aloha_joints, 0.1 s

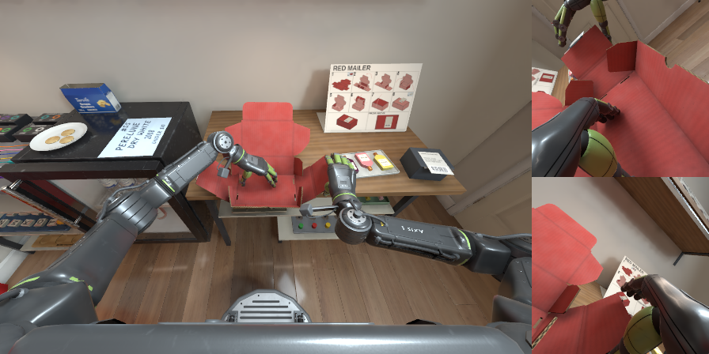R joints 44 56 -80 131 -28 -80 93, 482 -203 928, 68 -7 -73, 72 -8 69, 96, tips 13 -15 122, 21 106 124, 4 106 126, -12 107 122, -28 104 102. L joints 55 20 -56 72 83 -71 -55, 516 27 835, 2 -3 -100, 1 100 -3, 96, tips 14 12 122, 21 -106 124, 4 -106 126, -13 -107 122, -28 -104 102. Torso joints 413. Base. Head 0 50. Camera 95 -2 1378, 64 0 -77, 0 -100 0
[0.959, 0.355, -0.981, 1.256, 1.453, -1.245, -0.956, 1.00, 0.014, 0.012, 0.122, 0.021, -0.106, 0.124, 0.004, -0.106, 0.126, -0.013, -0.107, 0.122, -0.028, -0.104, 0.102, 0.775, 0.971, -1.392, 2.283, -0.490, -1.397, 1.629, 1.00, 0.013, -0.015, 0.122, 0.021, 0.106, 0.124, 0.004, 0.106, 0.126, -0.012, 0.107, 0.122, -0.028, 0.104, 0.102, 0.413, 0.000, 0.000, 0.000, 0.001, 0.873]

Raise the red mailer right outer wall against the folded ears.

[0.953, 0.347, -0.999, 1.231, 1.441, -1.252, -0.965, 0.92, 0.014, 0.007, 0.123, 0.022, -0.105, 0.124, 0.005, -0.093, 0.128, -0.013, -0.107, 0.122, -0.028, -0.104, 0.102, 0.856, 0.828, -1.330, 2.285, -0.297, -1.508, 1.486, 1.00, 0.016, -0.010, 0.124, 0.021, 0.107, 0.124, 0.005, 0.106, 0.126, -0.012, 0.107, 0.121, -0.028, 0.104, 0.102, 0.413, 0.000, 0.000, 0.000, 0.001, 0.873]
